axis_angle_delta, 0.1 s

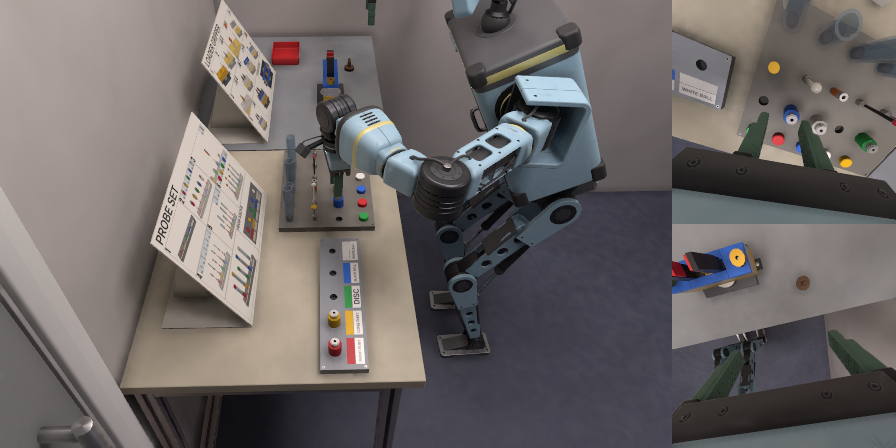R 380 -440 217, 0 0 -100, 0 -100 0, 110. L 501 243 80, 1 0 -100, 17 -99 0, 40. Base. Camera 516 1237 935, -1 -71 -70, -100 2 0

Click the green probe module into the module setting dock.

right position: 0.0 0.0 0.0; rotation: 0.75 -0.65 0.14 0.1
left position: -0.1 -5.5 -0.1; rotation: -0.16 0.00 -0.99 3.0
base: 0.0 0.0 0.0
